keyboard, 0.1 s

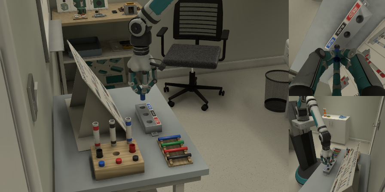R -25 605 1285, 0 100 0, -100 0 8, 14, tips 0 -15 147, 15 -5 146, 9 13 147, -9 12 147, -14 -5 146. Base. Camera 714, -1 44 90, 100 3 0

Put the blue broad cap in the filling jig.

> a1 f6 x14
